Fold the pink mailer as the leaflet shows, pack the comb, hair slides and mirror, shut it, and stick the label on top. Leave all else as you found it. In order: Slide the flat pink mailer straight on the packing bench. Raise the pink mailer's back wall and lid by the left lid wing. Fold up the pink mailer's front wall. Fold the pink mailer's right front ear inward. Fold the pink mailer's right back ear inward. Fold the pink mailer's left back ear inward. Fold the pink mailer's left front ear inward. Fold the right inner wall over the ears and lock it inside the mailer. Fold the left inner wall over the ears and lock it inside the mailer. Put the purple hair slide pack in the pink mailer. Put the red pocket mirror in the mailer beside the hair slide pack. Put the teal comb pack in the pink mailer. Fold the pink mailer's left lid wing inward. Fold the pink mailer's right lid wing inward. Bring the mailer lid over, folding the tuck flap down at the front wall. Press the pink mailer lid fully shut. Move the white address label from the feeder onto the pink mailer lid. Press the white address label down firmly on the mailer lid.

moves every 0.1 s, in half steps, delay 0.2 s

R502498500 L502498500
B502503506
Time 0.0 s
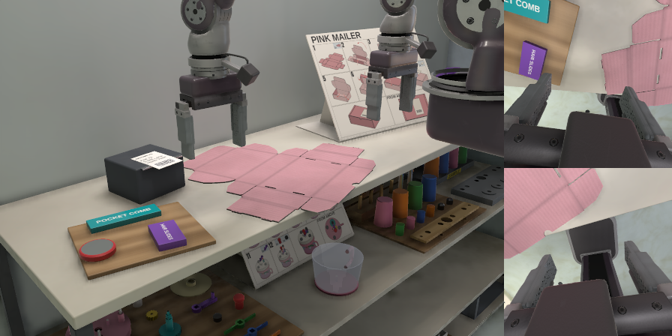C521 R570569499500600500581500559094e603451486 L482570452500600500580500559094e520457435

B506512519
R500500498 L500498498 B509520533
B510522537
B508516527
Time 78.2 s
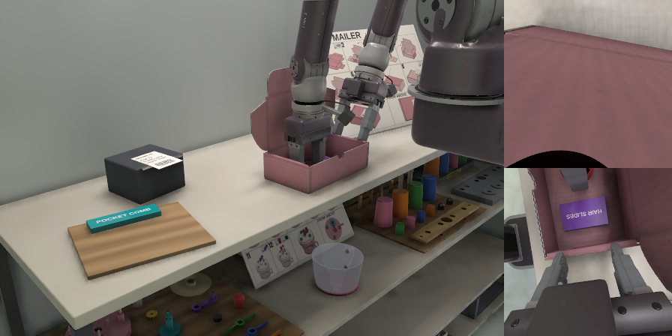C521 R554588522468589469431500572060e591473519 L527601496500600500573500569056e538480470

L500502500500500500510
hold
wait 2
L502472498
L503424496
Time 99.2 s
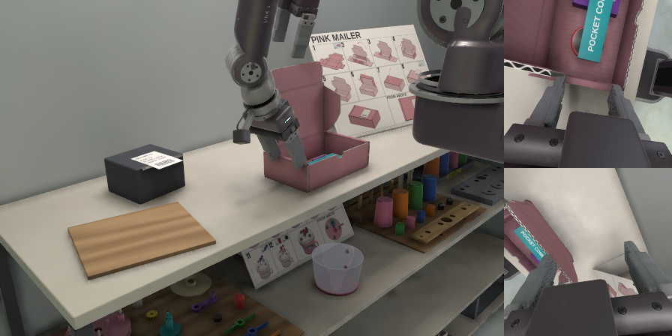C521 R518538531478596517466476591094e586451493 L516588485534589531569498428059e517473448

R505518497
R518516481
R529520467
R531524467
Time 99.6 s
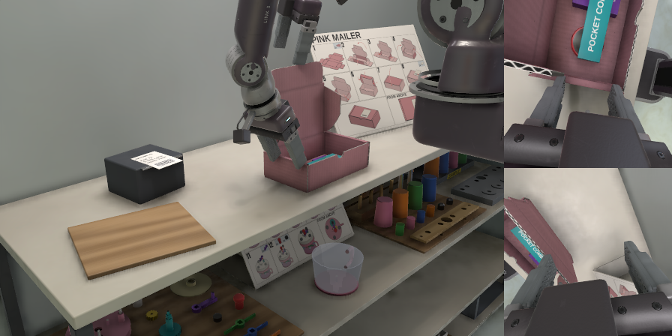C521 R519541531478596517465476590093e586452493 L516588485534589531569498428059e517473448

R523528476498500498500
R513532484
R511538488498500498500
R518552479498500498500
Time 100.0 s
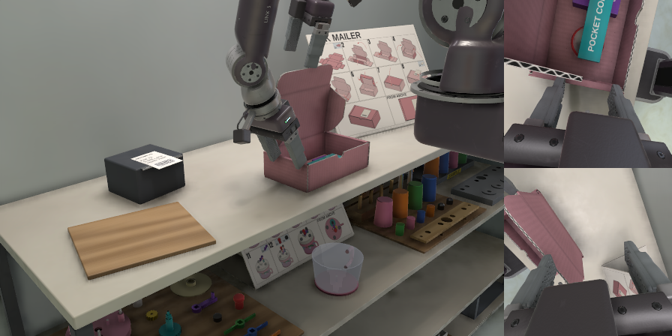C521 R525543524479596515464478591094e589448490 L516588485534589531570499428059e516473449

R526566471500502498500
R532570464500502498500
R534572462498500498500
R529574465496500497500
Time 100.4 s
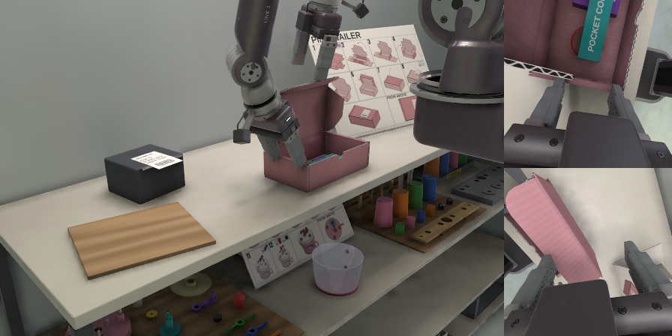C521 R530551519481597513464481591094e588449490 L516588485534589531569498428059e517473448

R526574471495500495500
R521570476
R516568481496500497500
R511562486496500497500
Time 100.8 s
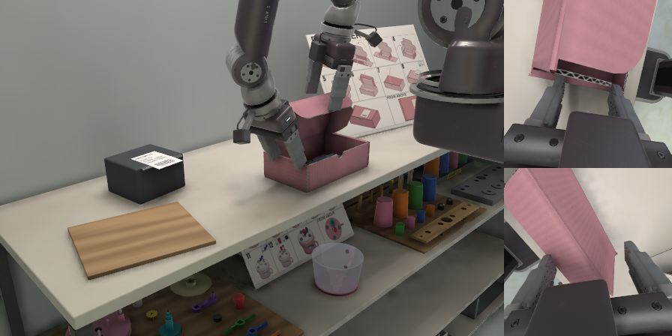C521 R537565512484598510464485592094e584453489 L516588485534589531570498428059e517473448

R506556491496500497500
R503548495498500498500
R500538498498500498500
R498530500498502498500
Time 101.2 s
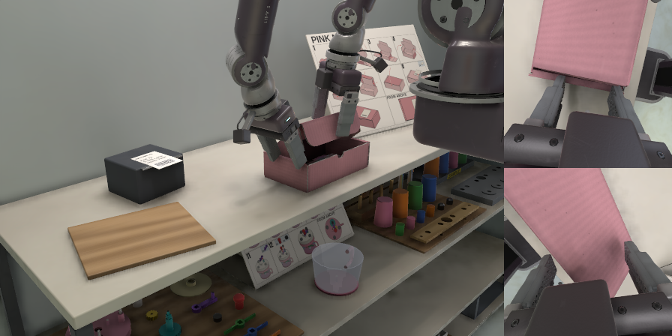C521 R540578508487599507463489592094e579461491 L516588485534589531570498428059e517473448

R498524502497502495500
R500522502490502490500
R502518500482500486500
R510512490482500488500
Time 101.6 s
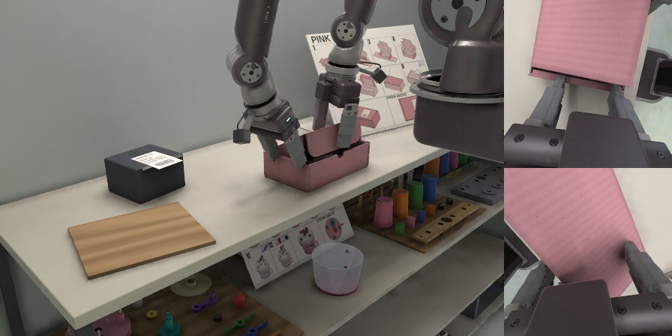C521 R540584507489599506463490592094e576465492 L516588485534589531569499428060e517473449

R521508478
R534504462491502496500
R542496453
R540494455
